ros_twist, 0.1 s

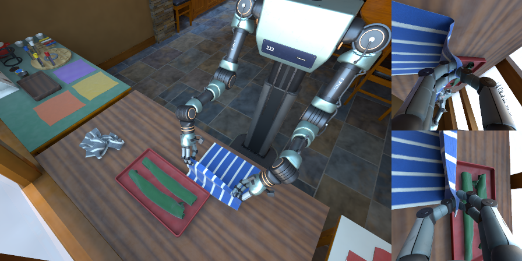R 638 -125 917, 40 42 -81, 90 0 44, 0, tips 0 -4 143, 12 7 145, -12 5 145. L 640 121 918, 39 -43 -81, 91 32 27, 0, tips 0 3 143, 12 -3 145, -12 -4 145. Base. Camera 979 168 1724, -49 -38 -78, -61 79 0

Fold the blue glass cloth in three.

right_twist: {linear: {x: -0.015, y: -0.002, z: -0.032}, angular: {x: -0.04, y: -0.08, z: -0.03}}
right_gripper: {position: 0.000}
right_thumb: {thumb_x: 0.000, thumb_y: 0.000, thumb_z: 0.000}
right_index: {index_x: 0.000, index_y: 0.000, index_z: 0.000}
right_middle: {middle_x: 0.000, middle_y: 0.000, middle_z: 0.000}
left_twist: {linear: {x: -0.018, y: 0.002, z: -0.032}, angular: {x: 0.04, y: -0.04, z: 0.02}}
left_gripper: {position: 0.000}
left_thumb: {thumb_x: 0.000, thumb_y: 0.000, thumb_z: 0.000}
left_index: {index_x: 0.000, index_y: 0.000, index_z: 0.000}
left_middle: {middle_x: 0.000, middle_y: 0.000, middle_z: 0.000}
cmd_vel: {linear: {x: 0.000, y: 0.000}, angular: {z: 0.00}}
